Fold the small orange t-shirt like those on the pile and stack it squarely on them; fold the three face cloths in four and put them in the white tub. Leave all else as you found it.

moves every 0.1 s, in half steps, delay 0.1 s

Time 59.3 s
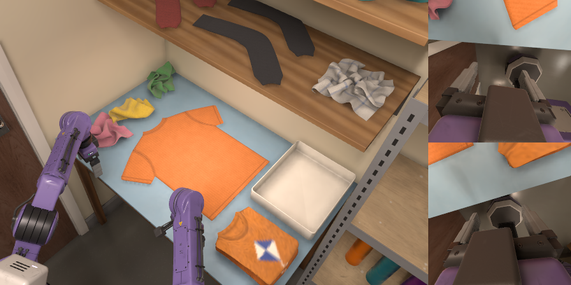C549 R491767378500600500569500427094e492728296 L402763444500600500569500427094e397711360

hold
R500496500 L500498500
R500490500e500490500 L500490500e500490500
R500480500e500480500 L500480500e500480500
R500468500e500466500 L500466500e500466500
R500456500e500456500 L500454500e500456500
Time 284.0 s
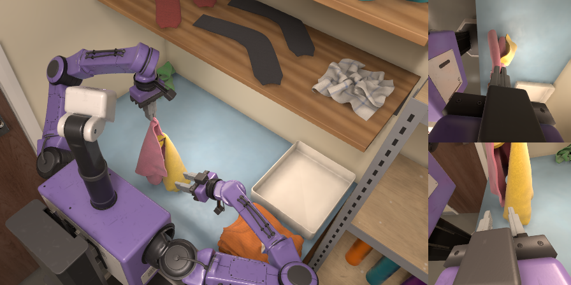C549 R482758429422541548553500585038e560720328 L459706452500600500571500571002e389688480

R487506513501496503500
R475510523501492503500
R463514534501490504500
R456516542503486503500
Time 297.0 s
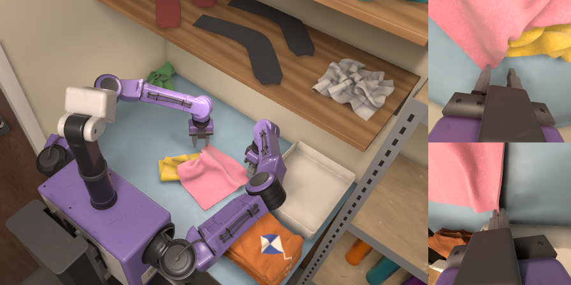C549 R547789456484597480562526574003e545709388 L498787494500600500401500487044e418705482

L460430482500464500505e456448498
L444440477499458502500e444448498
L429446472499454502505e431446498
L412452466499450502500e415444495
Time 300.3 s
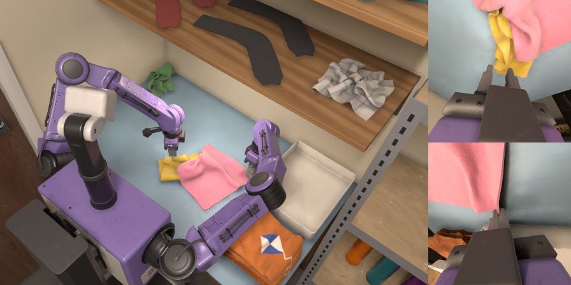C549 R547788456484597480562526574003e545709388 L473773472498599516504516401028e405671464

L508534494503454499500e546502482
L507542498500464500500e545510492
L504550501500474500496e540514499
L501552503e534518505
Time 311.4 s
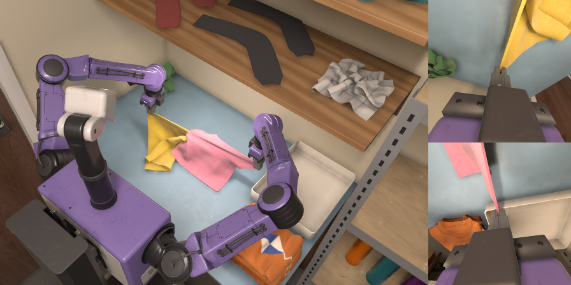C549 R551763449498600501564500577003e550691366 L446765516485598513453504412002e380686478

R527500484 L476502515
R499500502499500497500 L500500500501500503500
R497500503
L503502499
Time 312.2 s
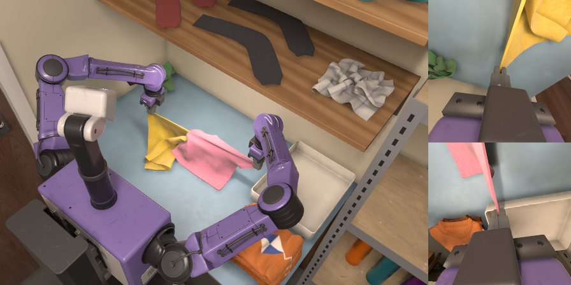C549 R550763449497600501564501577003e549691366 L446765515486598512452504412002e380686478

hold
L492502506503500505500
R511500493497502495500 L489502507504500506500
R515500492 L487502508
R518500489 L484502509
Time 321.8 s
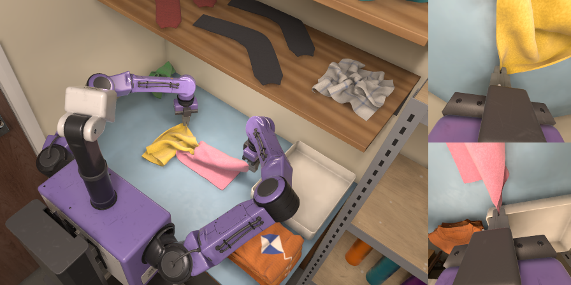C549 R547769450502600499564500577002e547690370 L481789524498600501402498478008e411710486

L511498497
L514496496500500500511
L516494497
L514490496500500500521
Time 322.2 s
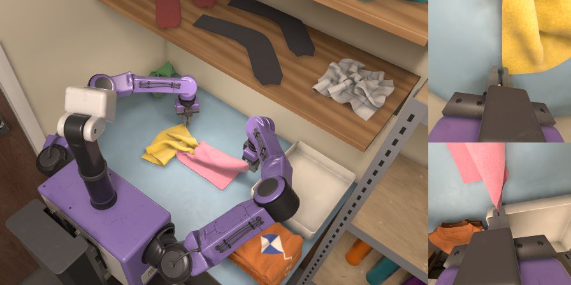C549 R547769450502600499564500577002e547690370 L483789524498600501402498478021e412710486

L512486496
L508478496500500500508
L499458496499496497500e487482500
L491438495499494497505e474476502
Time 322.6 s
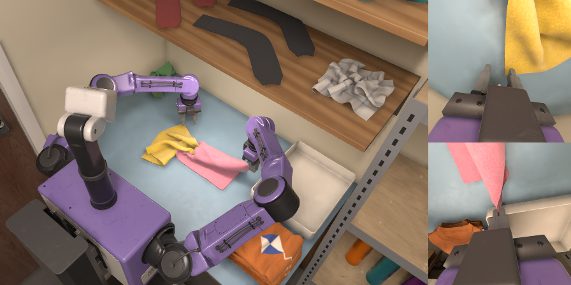C549 R547769450502600499564500577002e547690370 L484786523498600501402498478039e413709485

L484426492497490495500e464462501
L477426488497486497500e460460499
L467434480499478497500
L456444473498470499500
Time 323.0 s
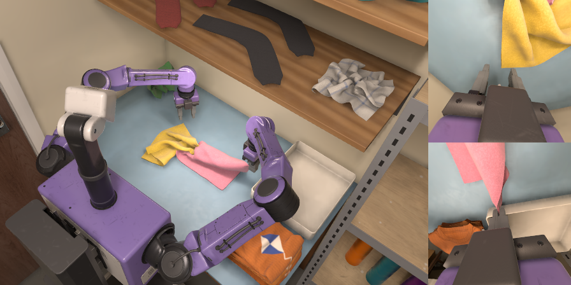C549 R547769450502600499564500577002e547689370 L481775521500600500404500471044e407703485

L440454459500466500500
L425460447499464502500
L410466434499462502500
L399472424497462501500e386462483
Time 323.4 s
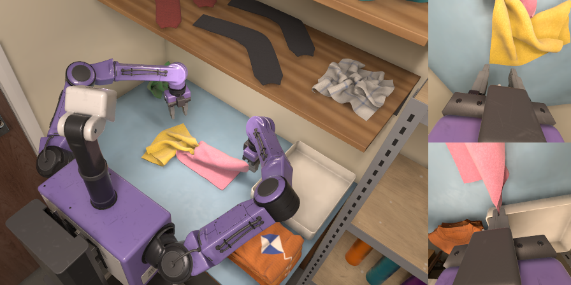C549 R547769450502600499564500577002e547689370 L471768514501600501411501454044e394695484

L396478421497466501500e380474479
L400486422497470501500
L419492435497476501500
L441498451497482501500
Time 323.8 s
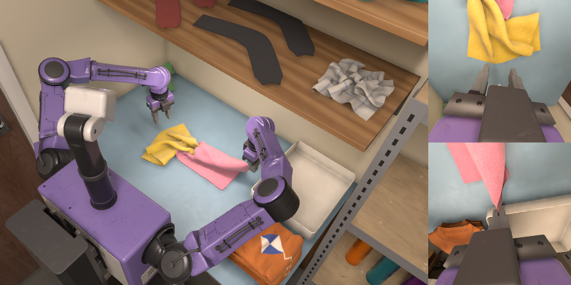C549 R547769450502600499564500577002e547690370 L455765503501600501421501439044e376691480

L464500469
hold
hold
hold
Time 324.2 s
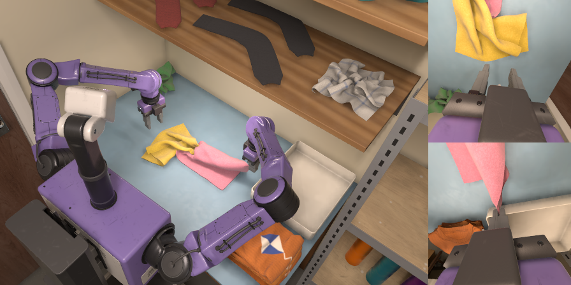C549 R547769450502600499564500577002e547690370 L451765499501600500424500436044e371691479

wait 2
L498500499500496500500
L499500497500492500500
L496502492500484500500
L496504488500474500503
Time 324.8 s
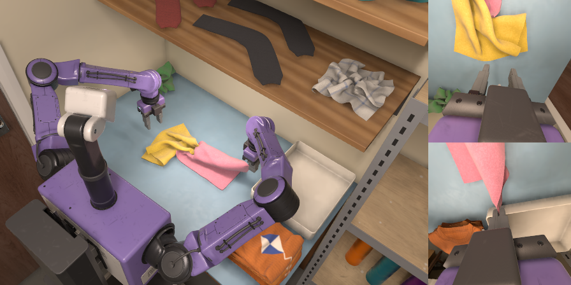C549 R547769450502600499564500577002e547690370 L451765499500600500425500434044e371691479

L495508484500466500500
L496510482500458500500
L496514482500454500500e499492496
L496516482500454500500
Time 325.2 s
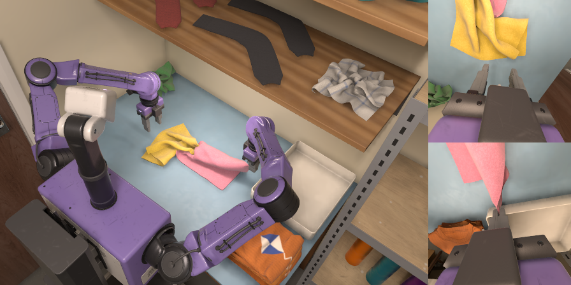C549 R547769450502600499564500577002e547690370 L450766496500600500439500421047e371689477

L495518484500454500500
L495520484500454500500
L495522484500452500500
L495524484500452500500
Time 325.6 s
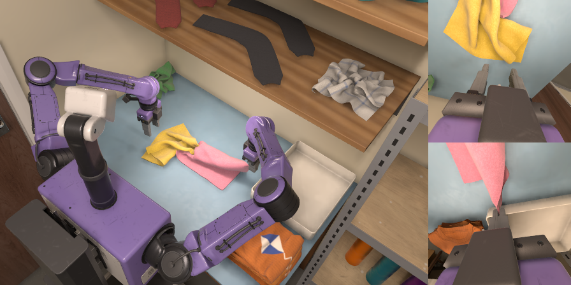C549 R547769450502600499564500577002e547689370 L449769494500600500460500408047e371687477

L494524485500452500500
L494526487499454502503e509490497
L496526488499454502500e511492497
L496528488500454500500e513492498
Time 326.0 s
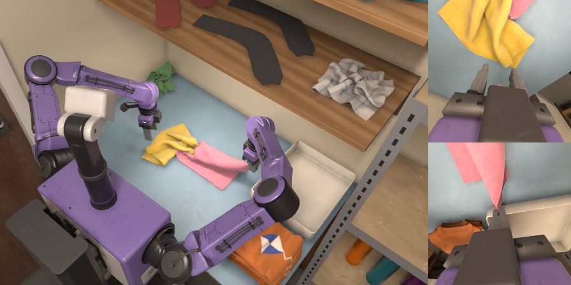C549 R547769450502600499564500577002e547689370 L449773491500600500485500401050e373685476

L497530489500452500500e514490496
L497530489502452501500e516490497
L497534489500454500500e518492497
L496538488500454500500e519492500
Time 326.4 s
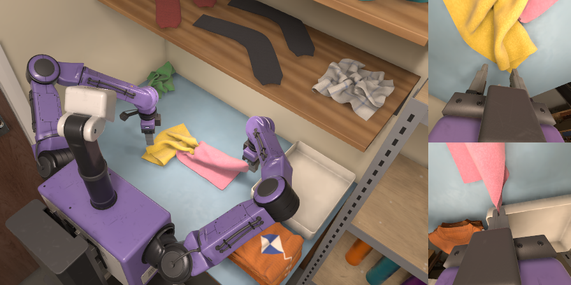C549 R547769450502600499564500577002e547690370 L448778490500600500511500401050e375684475

L497542491500454500500e523494501
L496544492500454500500
L497544495500460500500
L499542496500468500497
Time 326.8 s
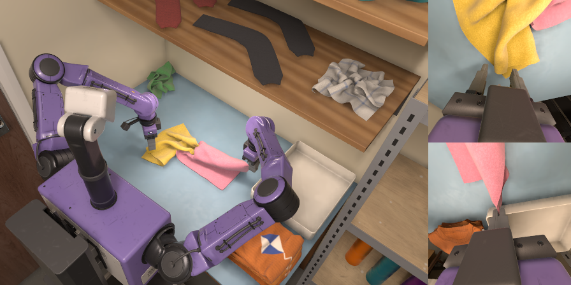C549 R547769450502600499564500577002e547690370 L448784488500600500536500407050e379683476

L499538497
L501534498
L498526499
L500518500
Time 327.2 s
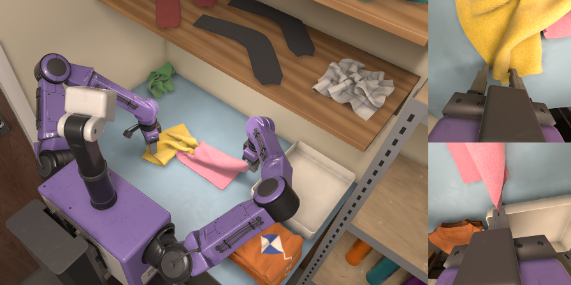C549 R547769450502600499564500577002e547690370 L448790488499600500546500411047e383684477

hold
hold
hold
hold
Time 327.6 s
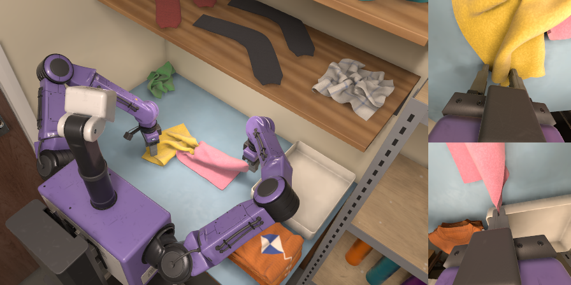C549 R547769450502600499564500577002e547690370 L448792488499600500546500411047e383684477

L500500500500500500493
hold
hold
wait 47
L500500500500500500490
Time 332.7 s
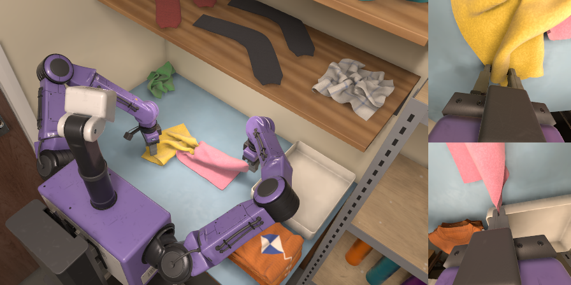C549 R547769450502600499564500577002e547690370 L448792488499600500546500411040e383684477

hold
hold
hold
L500500500500500500492
hold
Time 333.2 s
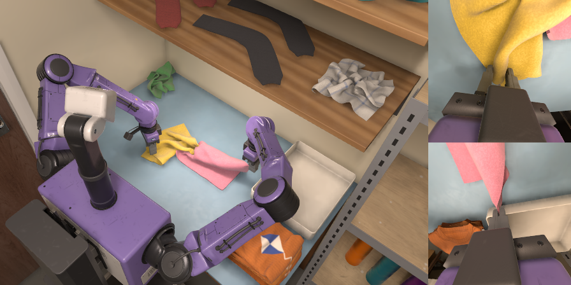C549 R547769450502600499564500577002e547690370 L448792488499600500546500411022e383684477

hold
hold
L500500500500500500492
hold
hold
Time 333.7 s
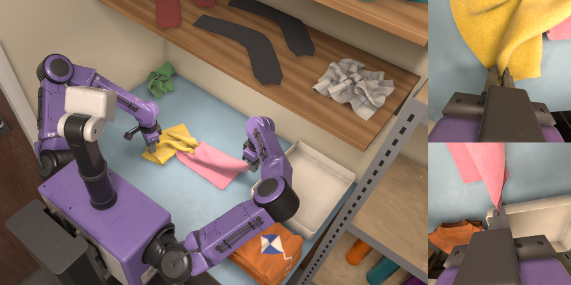C549 R547769450502600499564500577002e547690370 L448792488499600500546500411015e383684477

hold
L500500500500500500493
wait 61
L499496502500502500500
L497488501501506498500
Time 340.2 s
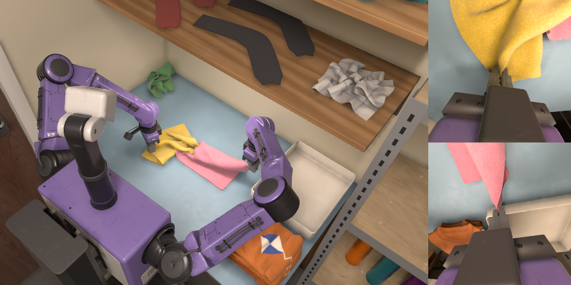C549 R547769450502600499564500577002e547690370 L448792488499600500546500411008e383684477

L496466505501514498500
L495442509501524498500e460494489
L495424515500530500500e451494488
L493418521500534500500e449498487
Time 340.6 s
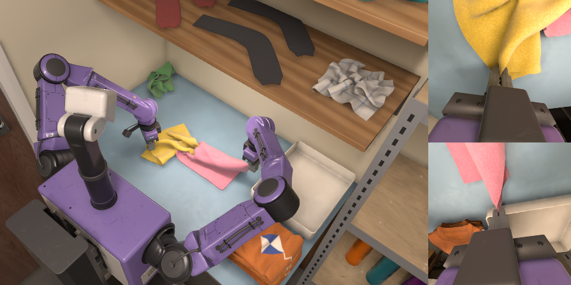C549 R547769450502600499564500577002e547690370 L447786489500600500538500408008e378683476

L489424528500538500500
L487436534500542500500
L483452539499542502500
L483464539499538502500
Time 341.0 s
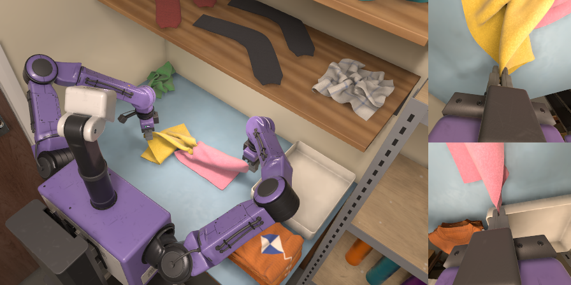C549 R547769450502600499564500577002e547690370 L445775493501600500518500402008e371684474

L485476533500530500500
L489486526500522500500
hold
hold
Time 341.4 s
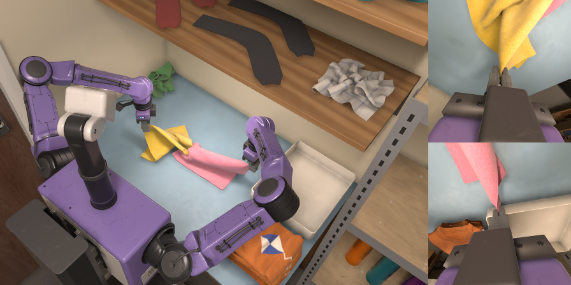C549 R547769450502600499564500577002e547690370 L443771498501600500502500400008e368686475

hold
hold
hold
L497500501
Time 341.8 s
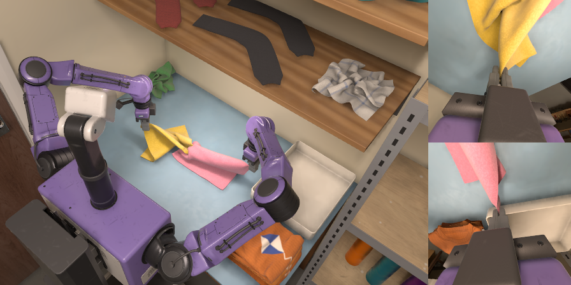C549 R547769450502600499564500577002e547690370 L443771499500600500501500400008e368686475

R503500497 L493500502
R506500496 L490498505
R508500494 L485498506
R510498495 L485498506
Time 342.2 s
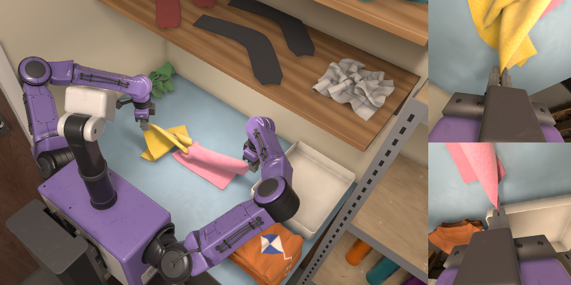C549 R548769450502600499564500577002e547690370 L442771499500600500501500400008e367686474

R510500495 L485500506
R510500495 L485500506
R510500495 L485500508
R510500495 L485500508e485512501
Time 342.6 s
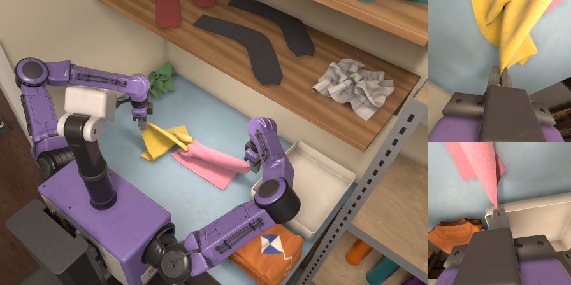C549 R549769449502600499564500577002e548690369 L440771500500600500501500400008e365687474

R510498495 L485500508
R509498497 L485500506
R509500497 L485500506
R510500495e506508494 L487500506
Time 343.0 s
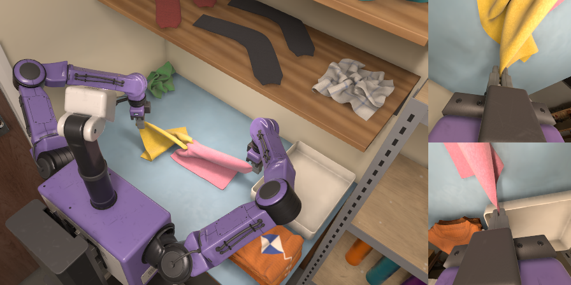C549 R551769448502600499564500577002e548690368 L437771501500600500501500400008e362689474

R510500495 L485500506
R510500495 L485500508
R510500495 L485498508
R510500495 L485498508
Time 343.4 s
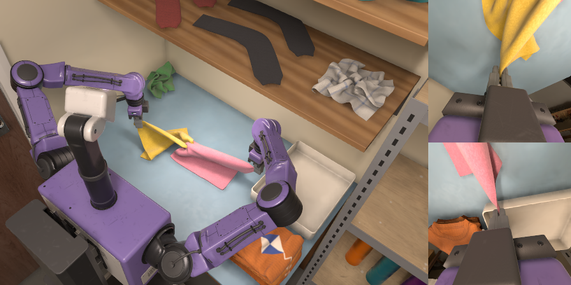C549 R552769448502600499564500577002e549691367 L435771502501600500501500400008e360690473

R510500495 L485498506
R510500495 L485500506
R510500495 L485500506
R510500495 L485500508
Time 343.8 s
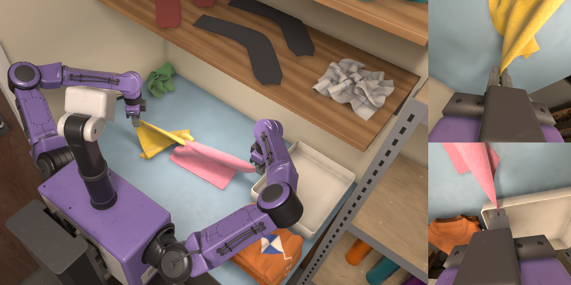C549 R554769447502600499564500577002e549691367 L433771503501600500501500400008e358691473

R510498495 L485500508
R510498495 L485500508
R511498493 L485500508
R511500493 L485500508
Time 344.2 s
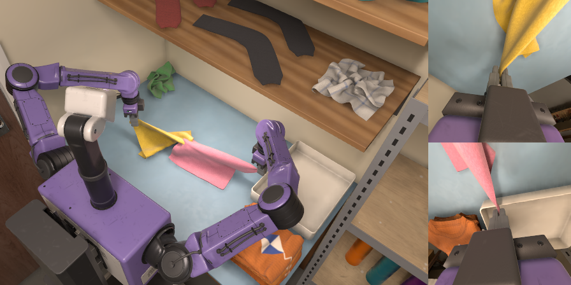C549 R555769446502600499564500577002e550691366 L431771504501600500501500400008e356692472

R511500493 L485500508
R511500493 L485498508
R513500494 L483498507
R500500500 L501500498
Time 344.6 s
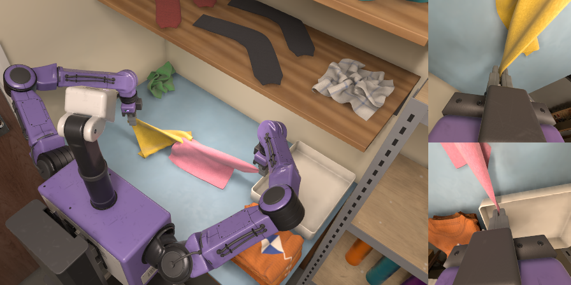C549 R557769446501600499564500577002e550692365 L429771505501600500501500400008e355693472

L505500497
hold
R500500500
hold
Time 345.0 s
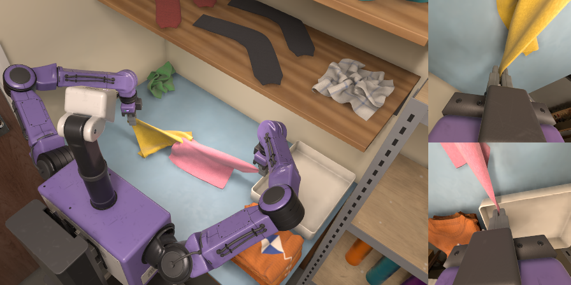C549 R556769446501600499564500577002e550691366 L429771505501600500501500400008e356692472

hold
hold
hold
hold
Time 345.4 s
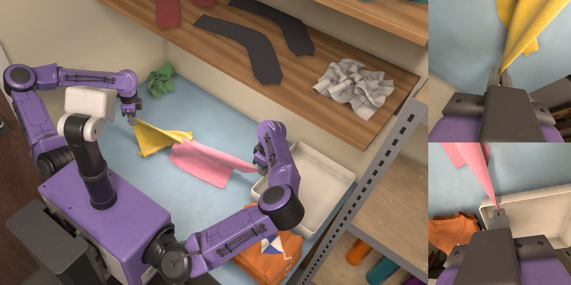C549 R556769446501600499564500577002e550691366 L429771505501600500501500400008e356692472

hold
hold
hold
hold
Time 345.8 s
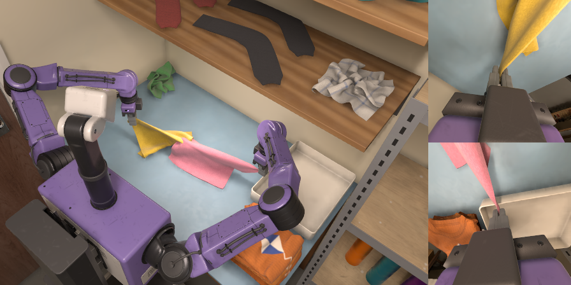C549 R556769446501600499564500577002e550691366 L429771505501600500501500400008e356692472

R505500497 L497500501
R508500496 L495500503
R510500495 L492500504
R513500494 L492500504
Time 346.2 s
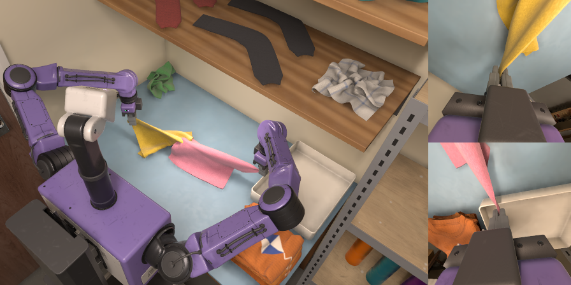C549 R556769446501600499564500577002e550691365 L429771505501600500501500400008e355692472

R513500494 L492500504
R515500492 L491500503
R515500492 L490500505
R515500492 L490500505
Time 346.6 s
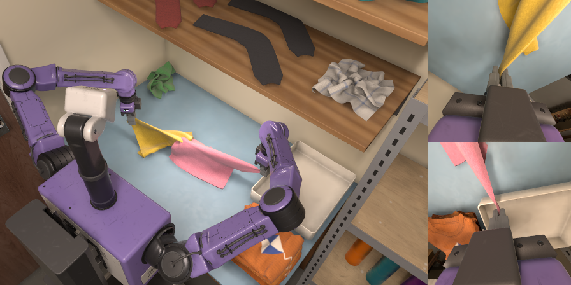C549 R558769445501600499564500577003e550692365 L428771506501600500501500400008e354693472

R515500492 L490500505
R518500491 L489500507
R518500491 L487500506
R518500491 L487500506
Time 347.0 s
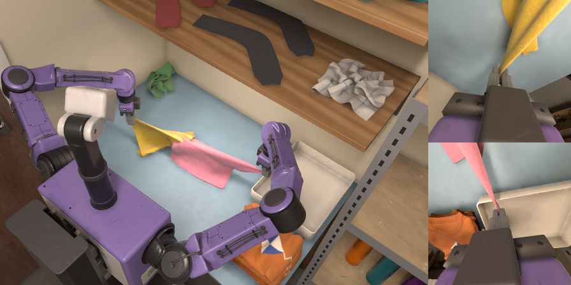C549 R559769444501600499564500577003e551692364 L427771506501600500501500400008e354693471

R518500491 L487500506
R515500492 L491498503502500501495
R512500496 L493498502
R510500495 L493500502
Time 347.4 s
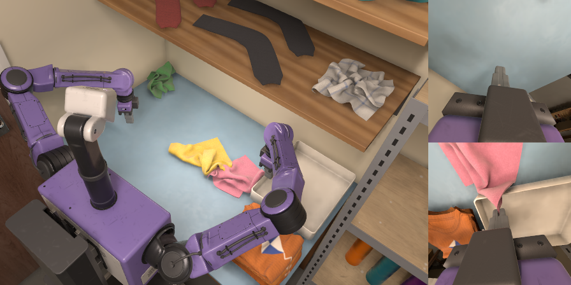C549 R562769443502600499564500577002e551692363 L425771507501600500501500400000e352694471

R508500496
hold
hold
hold
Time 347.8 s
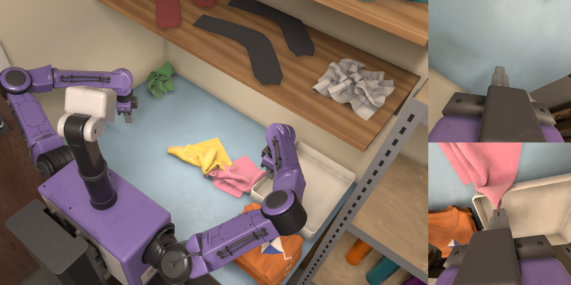C549 R563769443502600499564500577002e551692363 L425771507500600501500501400000e352694471

L509500497500502500510
L521500494500506500521
L542500487500512500500
L564502479500518500522
L584504469500524500500
